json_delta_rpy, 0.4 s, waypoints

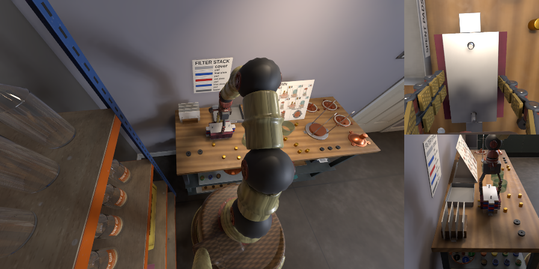R 583 -167 103, 0 1 -100, -98 22 0, 87. Base. Camera 45 165 925, 52 -19 -83, -34 -94 0

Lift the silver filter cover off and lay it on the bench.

{"arm": {"position": {"x": -0.3, "y": 0.1, "z": -0.6}, "rotation": {"roll": 0.0, "pitch": 0.1, "yaw": 0.0}, "grip": 0.56}}
